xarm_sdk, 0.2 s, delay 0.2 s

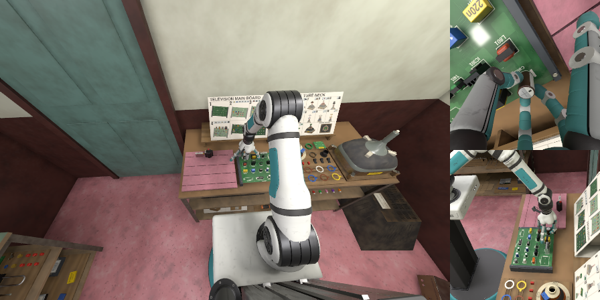R 601 -3 69, 0 0 -100, 100 1 0, 21, tips 0 -18 147, 100 -33 140, 11 16 147, -10 15 146, -89 -29 145. Base. Camera 18 181 909, 61 -5 -79, -8 -100 0
arm.set_servo_cartesian([601.5, -2.7, 69.4, 179.9, 0.0, 90.3])
arm.set_gripper_position(112)
arm.move_thumb(0.0, -18.0, 146.5)
arm.move_index(99.8, -32.5, 140.1)
arm.move_middle(11.2, 16.1, 147.0)
arm.move_ring(-10.1, 14.5, 146.2)
arm.move_little(-88.9, -29.1, 145.0)
base.move(0.0, 0.0, 0.0)

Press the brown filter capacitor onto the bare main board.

arm.set_servo_cartesian([601.3, -2.3, 90.8, 180.0, 0.1, 90.3])
arm.set_gripper_position(135)
arm.move_thumb(0.0, -20.9, 145.6)
arm.move_index(99.6, -32.5, 140.6)
arm.move_middle(12.7, 18.2, 146.1)
arm.move_ring(-12.3, 17.4, 145.3)
arm.move_little(-89.0, -29.2, 145.0)
base.move(-0.1, -0.1, 0.0)
